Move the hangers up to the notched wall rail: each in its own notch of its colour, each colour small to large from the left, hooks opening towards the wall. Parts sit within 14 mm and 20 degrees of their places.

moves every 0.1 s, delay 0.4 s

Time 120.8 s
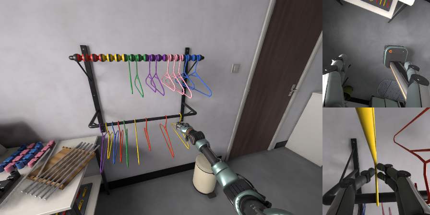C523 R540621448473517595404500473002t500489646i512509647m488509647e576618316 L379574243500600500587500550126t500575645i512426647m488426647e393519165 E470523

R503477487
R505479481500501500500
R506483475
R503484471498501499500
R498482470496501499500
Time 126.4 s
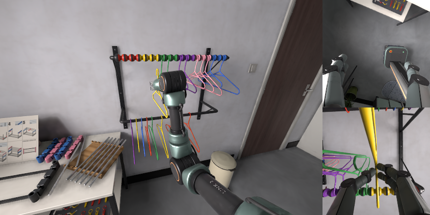C523 R498534404478526594403501477001t500491646i512509647m488509647e525594331 L379574243501600500587500550126t500575645i512426647m488426647e393519165 E470523

R492480523503500501500
R498490514
R501497504501500501500
hold
hold
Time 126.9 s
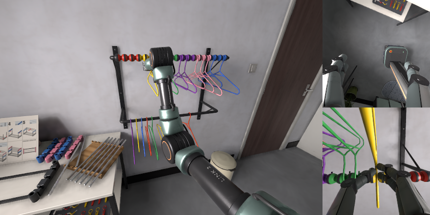C523 R489513420478519596403502478001t500491646i512509647m488509647e518573334 L379574243501600500587500550126t500575645i512426647m488426647e393519165 E470523

hold
hold
R503499500
hold
R503499500
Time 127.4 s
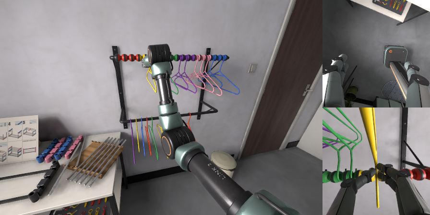C523 R488510423478517596403501478001t500491646i512509647m488509647e518570334 L379574243501600500587500550126t500575645i512426647m488426647e393519165 E470523

hold
hold
hold
R498500511499500500500
R495501523498500500500
R496504523498500500500
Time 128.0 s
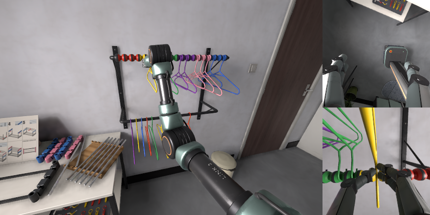C523 R489510424478517596403501478001t500491646i512509647m488509647e518570334 L379574243501600500587500550126t500575645i512426647m488426647e393519165 E470523

R497507516
R499512509499500501500
R500516506
R500516504
R501513503
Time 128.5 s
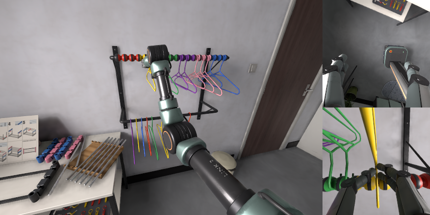C523 R487512432478520596402501478001t500491646i512509647m488509647e519565335 L379574243501600500587500550126t500575645i512426647m488426647e393519165 E470523

R501507501
hold
hold
hold
Rt500505498i500497499m500496498
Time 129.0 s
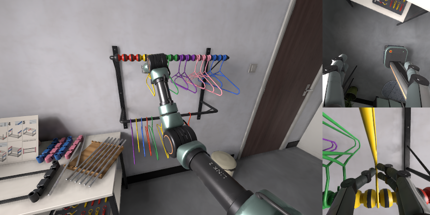C523 R486520435478521595402500478001t500491646i512509647m488509647e520569335 L379574243501600500587500550126t500575645i512426647m488426647e393519165 E470523

Rt500502499i500499499m500498499
Rt500499500i500501500m500501500
Rt500498500i500502500m500502500
R502499499t500497500i500503500m500503500
Rt500496500i500504500m500504500
Rt500494500i500506500m500505500
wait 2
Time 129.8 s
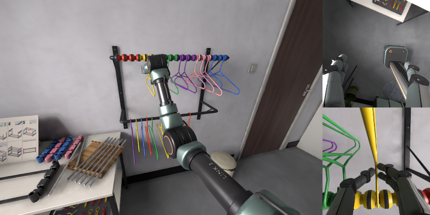C523 R486520435478521595402500478005t500489646i512510647m488511647e520570335 L379574243501600500587500550126t500575645i512426647m488426647e393519165 E470523

Rt500499499
hold
hold
hold
R503498492
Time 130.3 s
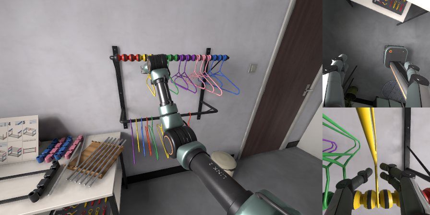C523 R486520435478521595402500478016t500483646i512516647m488516647e520570335 L379574243501600500587500550126t500575645i512426647m488426647e393519165 E470523

R505496483
R507494475
R509493469
R513497466
R519503464
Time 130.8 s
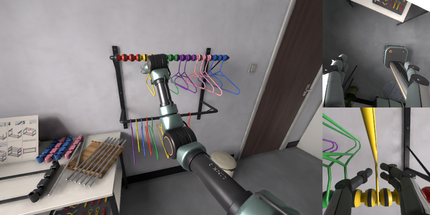C523 R486519433478520595402500478017t500483645i512517647m488516647e520571335 L379574243501600500587500550126t500575645i512426647m488426647e393519165 E470523

R526512464500499500500
R531520465
R534527468
R532533471500500500500
R526540476
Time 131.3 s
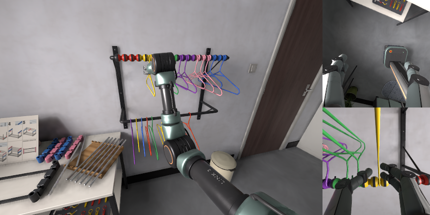C523 R493519415478520595403500478017t500483645i512517647m488516647e520579334 L379574243501600500587500550126t500575645i512426647m488426647e393519165 E470523

R520547482500499500500
R511551492
R503553501500500500500
R496553508501500500500
R492551512
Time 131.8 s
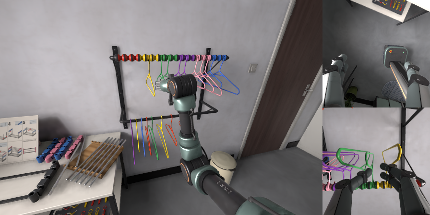C523 R508537400477519595403500477017t500483645i512517647m488516647e536599332 L379574243501600500587500550126t500575645i512426647m488426647e393519165 E470523

R490551515
R488549516
R486547517
R485549518
R485547519501500500500
